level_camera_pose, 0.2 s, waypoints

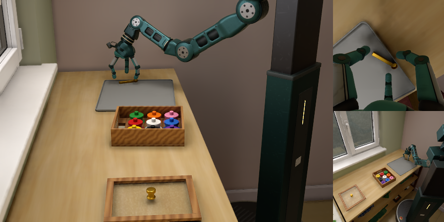R -191 664 2116, -1 99 16, 89 -6 45, 78, tips 0 -56 152, 26 15 153, -48 28 152. Base. Camera 710, 0 37 93, 100 0 0
R452666779499599516589494545078t500500500i500500500m500500500 B500500500

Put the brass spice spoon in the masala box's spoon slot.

R452666778500599514593495537067t500508500i496497498m509495500
